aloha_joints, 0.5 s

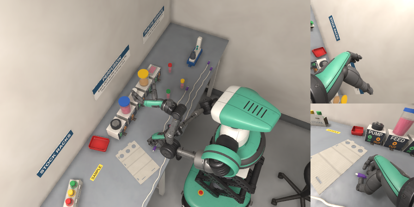R joints 50 6 -66 101 12 -77 84, 459 179 20, 0 46 -89, 100 -2 -1, 16, tips 17 25 107, 17 68 108, 6 44 74, -10 40 66, -21 39 60. L joints 74 0 -11 122 -1 -98 119, 535 117 558, 76 -62 18, -64 -71 28, 96, tips 15 12 123, 21 -106 124, 4 -106 125, -13 -107 122, -28 -104 102. Torso joints 215. Base. Camera 97 776 1594, 27 -48 -83, -89 -46 -3
[1.297, -0.005, -0.192, 2.130, -0.015, -1.717, 2.074, 1.00, 0.015, 0.012, 0.123, 0.021, -0.106, 0.124, 0.004, -0.106, 0.125, -0.013, -0.107, 0.122, -0.028, -0.104, 0.102, 0.879, 0.102, -1.158, 1.766, 0.203, -1.343, 1.473, 0.16, 0.017, 0.025, 0.107, 0.017, 0.068, 0.108, 0.006, 0.044, 0.074, -0.010, 0.040, 0.066, -0.021, 0.039, 0.060, 0.215, 0.000, 0.000, 0.000]

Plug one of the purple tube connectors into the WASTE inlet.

[1.296, -0.005, -0.193, 2.130, -0.015, -1.716, 2.075, 1.00, 0.015, 0.012, 0.123, 0.021, -0.106, 0.124, 0.004, -0.106, 0.125, -0.013, -0.107, 0.122, -0.028, -0.104, 0.102, 0.860, 0.111, -1.180, 1.731, 0.187, -1.285, 1.477, 0.00, 0.018, 0.031, 0.107, 0.018, 0.058, 0.108, 0.006, 0.043, 0.074, -0.010, 0.040, 0.067, -0.020, 0.039, 0.060, 0.215, 0.000, 0.000, 0.000]
